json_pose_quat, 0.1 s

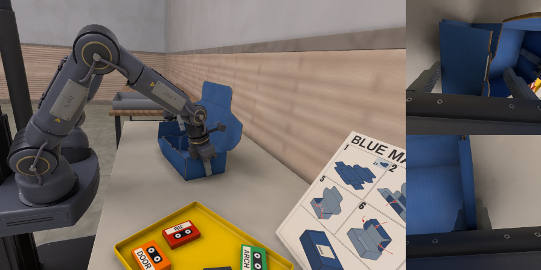R 563 -208 21, 29 5 -95, 18 -98 0, 9. L 515 66 77, 17 -57 -80, 15 -79 60, 102. Base. Camera 303 -879 397, 31 89 -32, 95 -31 6
{"right": {"position": [0.563, -0.208, 0.021], "rotation": [0.011, -0.985, -0.088, -0.150], "gripper": 0.009}, "left": {"position": [0.515, 0.066, 0.077], "rotation": [0.311, 0.944, 0.097, 0.060], "gripper": 0.102}, "base": [0.000, 0.000, 0.000]}

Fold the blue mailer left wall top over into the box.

{"right": {"position": [0.565, -0.207, 0.011], "rotation": [0.015, -0.984, -0.090, -0.154], "gripper": 0.007}, "left": {"position": [0.521, 0.044, 0.101], "rotation": [0.363, 0.920, 0.110, 0.095], "gripper": 0.101}}
